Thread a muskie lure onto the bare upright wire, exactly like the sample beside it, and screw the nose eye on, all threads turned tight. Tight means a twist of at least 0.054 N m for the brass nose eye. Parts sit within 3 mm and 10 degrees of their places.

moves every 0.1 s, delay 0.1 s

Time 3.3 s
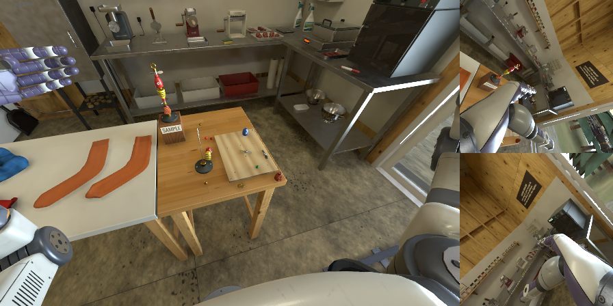C547 R569488364450502586585486550096t515488623i521606624m504606625r487607622l472604602e613562303 L423525319597493523521480404096t515512623i521394624m504394625r487393622l472396602e393605269

hold
B500500504
B500500515
B500500530
B500500544
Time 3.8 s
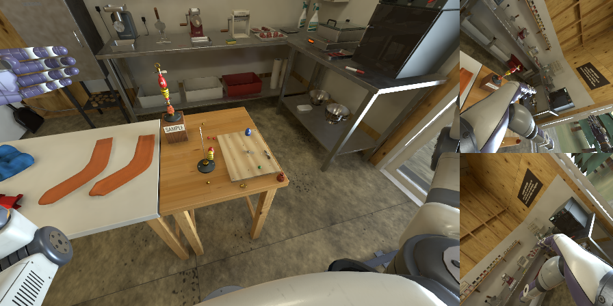C547 R569488364450502586585486550096t515488623i521606624m504606625r487607622l472604602e614562302 L423525319597493523521480404096t515512623i521394624m504394625r487393622l472396602e393605270

B500500555
B500500564
B500500569
B500500572
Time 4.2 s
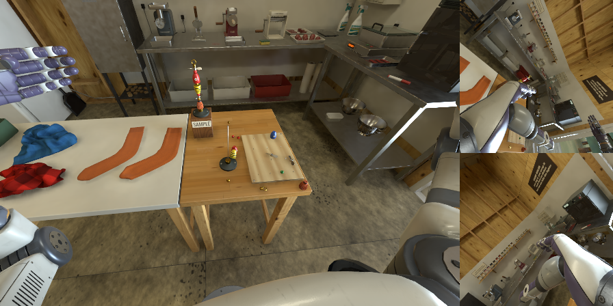C547 R569488364450502586585486550096t515488623i521606624m504606625r487607622l472604602e616562300 L423525319597493523521480404096t515512623i521394624m504394625r487393622l472396602e395605271

B500500571
B500500568
B500500560
B500500551
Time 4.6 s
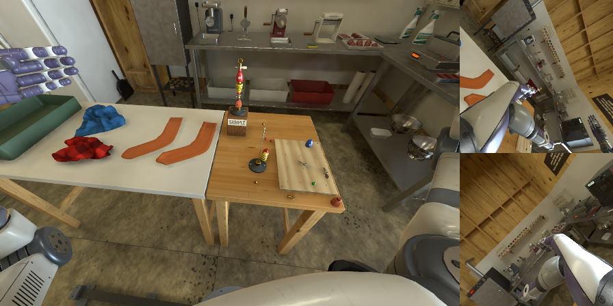C547 R569488364450502586585486550096t515488623i521606624m504606625r487607622l472604602e616562301 L423525319597493523521480404096t515512623i521394624m504394625r487393622l472396602e395605271

B500500538
B500500525
hold
hold
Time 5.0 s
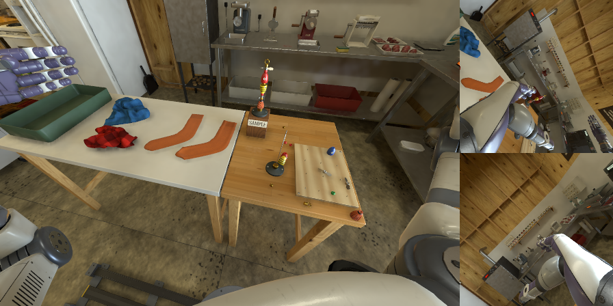C547 R569488364450502586586486550096t515488623i521606624m504606625r487607622l472604602e614562303 L423525319597493523521480404096t515512623i521394624m504394625r487393622l472396602e394605269

hold
Rm500499500 B500500501
Ri498500500m500485500r500492501l500499501
Ri496500500m500453485r500462496l502480507
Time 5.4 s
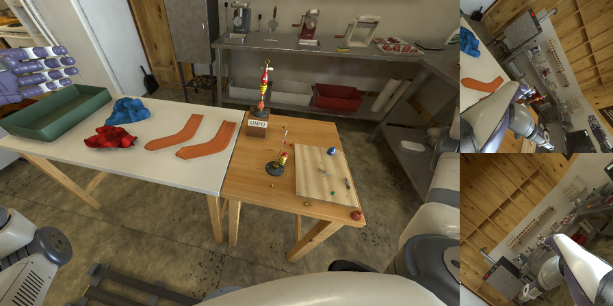C547 R569488364450502586585486550096t515488623i521606624m504605625r487606622l472604602e613562303 L423525319597493523521480404096t515512623i521394624m504394625r487393622l472396602e393605269

Ri495500500m501446465r502438471l505448498
Rm502460454r503448450l507438471
Ri498500500m502484466r503476452l505461452
Rl502488465
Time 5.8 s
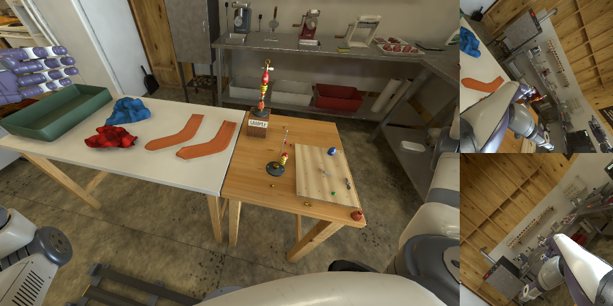C547 R569488364450502586585486550072t515488623i516604624m505546584r490541582l478541587e613562303 L423525319597493523521480404096t515512623i521394624m504394625r487393622l472396602e393605269

Rm501499495l500501484
hold
Rl500501497
R498502501500499499500
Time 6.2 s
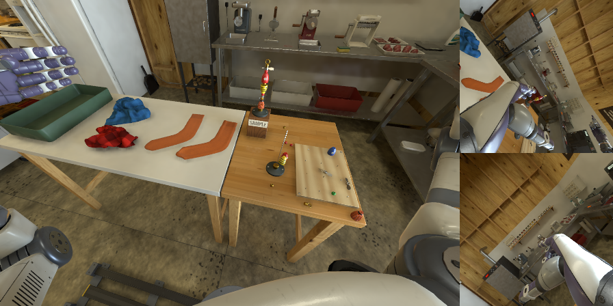C547 R569488364450502586585486550072t515488623i515606624m507544575r490540567l478539561e613562303 L423525319597493523521480404096t515512623i521394624m504394625r487393622l472396602e393605269

R495504503499498499500
R491507505499496498500e497507503
R488510507499495497500e495508504
R485514508498493496500e496511503
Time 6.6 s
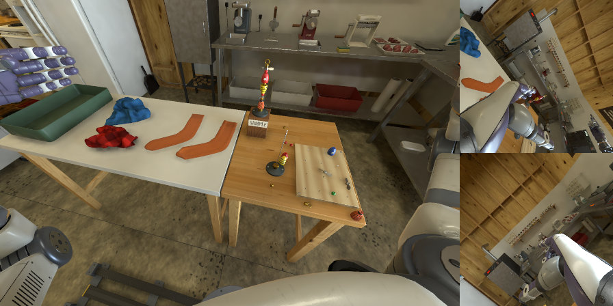C547 R566490366446504584583485553072t515488623i515606624m507544575r490540567l478539560e613563304 L423525319597493523521480404096t515512623i521394624m504394625r487393622l472396602e393605269

R482517509498492495500e496515503
R479521509498490494500e494517503
R477523509498489494500e492520504
R476527510498488495500e492523502
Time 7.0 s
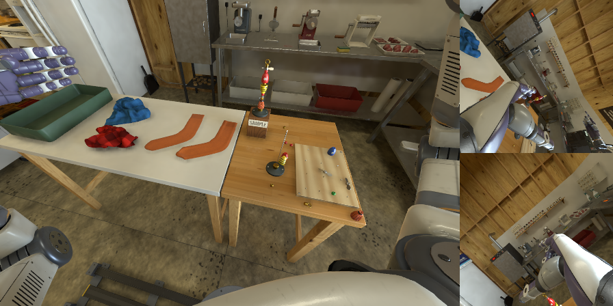C547 R558498369437511577575481564072t515488623i515606624m507544575r490540567l478539560e611569305 L423525319597493523521480404096t515512623i521394624m504394625r487393622l472396602e393605269

R476530509499487495500e492526500
R476532508499486495500e492529498
R478534506499486496500e491531496
R479537504500486497500e491534492
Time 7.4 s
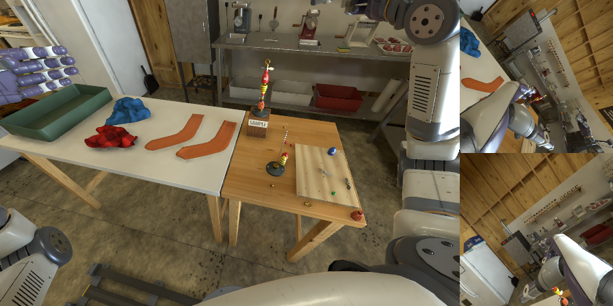C547 R548510372425517564560477577072t515488623i515606624m507544575r490540567l478539560e607579306 L423525319597493523521480404096t515512623i521394624m504394625r487393622l472396602e393605269

R481539502500486498500e491537489
R484539500501487499500e491537485
R489539499501488500500e492538481
R494540497502490502500e492539476
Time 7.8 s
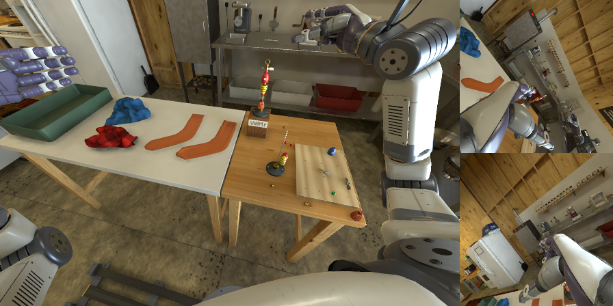C547 R541524372416519551546475585072t515488623i515606624m507544575r490540567l478539560e604594301 L423525319597493523521480404096t515512623i521394624m504394625r487393622l472396602e393605269

R500542496501492503500e491540471
R506544495501495504500e490540466
R513546493500498504500e489539461
R520549492498501504500e488538456
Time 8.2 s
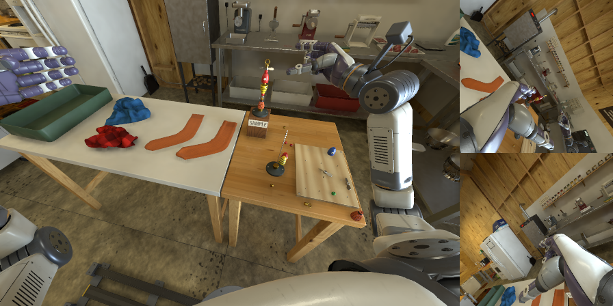C547 R541543370410514541537475590072t515488623i515606624m507544575r490540567l478539560e600610290 L423525319597493523521480404096t515512623i521394624m504394625r487393622l472396602e393605269

R527551490496504504500e486535451
R533555487494506504500e485532445
R538558482493508503500e484528441
R541560478492510501500e483523437
